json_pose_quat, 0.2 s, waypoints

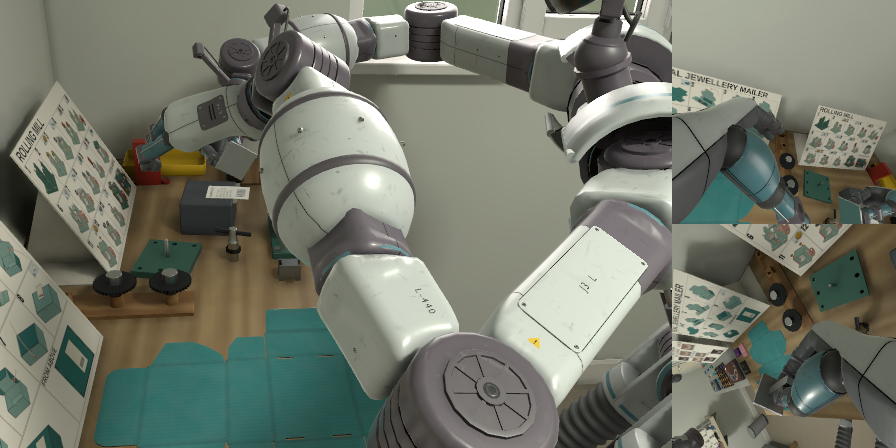R 694 -67 262, -56 83 2, 38 27 -89, 0, tips 21 47 153, 25 75 155, 7 53 147. L 654 173 374, 27 -72 -64, -87 -47 17, 119, tips 21 14 152, 33 -129 154, 9 -130 154. Base. Camera 295 1070 758, 16 -87 -47, -98 -21 5
{"right": {"position": [0.694, -0.067, 0.262], "rotation": [0.712, -0.602, -0.360, 0.040], "gripper": 0.000, "thumb": [0.021, 0.047, 0.153], "index": [0.025, 0.075, 0.155], "middle": [0.007, 0.053, 0.147]}, "left": {"position": [0.654, 0.173, 0.374], "rotation": [0.279, 0.797, -0.432, 0.319], "gripper": 0.119, "thumb": [0.021, 0.014, 0.152], "index": [0.033, -0.129, 0.154], "middle": [0.009, -0.130, 0.154]}, "base": [0.000, 0.000, 0.000]}

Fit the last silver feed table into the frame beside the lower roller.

{"right": {"position": [0.694, -0.067, 0.263], "thumb": [0.018, 0.072, 0.143], "index": [0.029, 0.047, 0.144]}, "left": {"position": [0.655, 0.153, 0.378], "rotation": [0.277, 0.792, -0.439, 0.320], "thumb": [0.021, 0.013, 0.152], "index": [0.033, -0.130, 0.154]}}
